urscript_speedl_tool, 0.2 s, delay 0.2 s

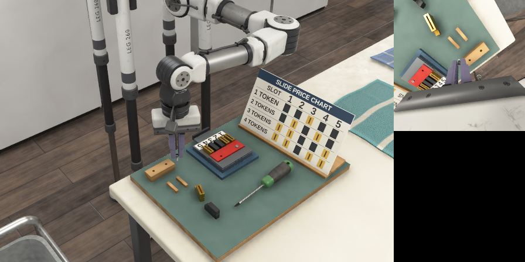R -50 826 936, 0 100 -7, -99 -1 -16, 8. Camera 915, 0 63 78, 100 0 0

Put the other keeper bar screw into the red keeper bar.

speedl(in_tool([0.049, -0.119, -0.011, 0.05, -0.04, -2.03]), a=5)
rq_move(255)
